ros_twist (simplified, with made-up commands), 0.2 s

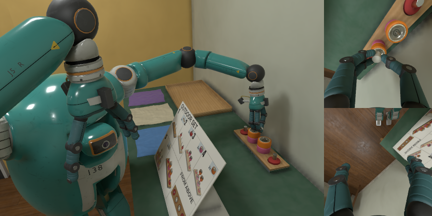R 347 -133 412, 1 0 -100, 0 100 0, 126, tips 0 -75 146, 12 74 147, -12 74 147. L 483 553 133, 18 -4 -98, 19 98 -1, 12, tips 0 14 145, 12 -13 145, -12 -16 147. Base. Camera 663 -354 667, -55 72 -43, 82 57 -9

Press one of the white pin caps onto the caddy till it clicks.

right_twist: {linear: {x: 0.000, y: 0.000, z: 0.000}, angular: {x: 0.00, y: 0.00, z: 0.00}}
right_gripper: {position: 0.126}
right_thumb: {thumb_x: 0.000, thumb_y: 0.000, thumb_z: 0.000}
right_index: {index_x: 0.000, index_y: 0.000, index_z: 0.000}
right_middle: {middle_x: 0.000, middle_y: 0.000, middle_z: 0.000}
left_twist: {linear: {x: 0.074, y: 0.000, z: 0.001}, angular: {x: 0.03, y: -0.01, z: -0.25}}
left_gripper: {position: 0.000}
left_thumb: {thumb_x: 0.000, thumb_y: 0.000, thumb_z: 0.000}
left_index: {index_x: 0.000, index_y: 0.000, index_z: 0.000}
left_middle: {middle_x: 0.000, middle_y: 0.000, middle_z: 0.000}
cmd_vel: {linear: {x: 0.000, y: 0.000}, angular: {z: 0.00}}
